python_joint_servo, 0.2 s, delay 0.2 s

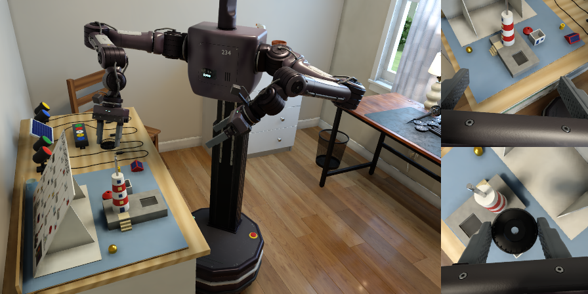R joints 104 60 -101 112 -70 -10 -48, 537 -240 275, 40 6 -91, 15 -99 0, 55. L joints 68 66 -54 112 -62 23 -118, 491 128 364, 17 -75 -63, -98 -19 -4, 110. Torso joints 810. Base. Camera 1403 462 879, -82 -28 -50, -35 94 5
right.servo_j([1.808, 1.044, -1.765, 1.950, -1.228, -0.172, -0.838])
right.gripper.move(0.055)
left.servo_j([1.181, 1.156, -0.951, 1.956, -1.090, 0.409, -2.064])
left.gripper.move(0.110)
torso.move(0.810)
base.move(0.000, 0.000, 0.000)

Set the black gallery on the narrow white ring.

right.servo_j([1.841, 0.845, -1.770, 1.751, -1.183, -0.052, -1.007])
right.gripper.move(0.050)
left.servo_j([1.181, 1.157, -0.950, 1.958, -1.091, 0.409, -2.062])
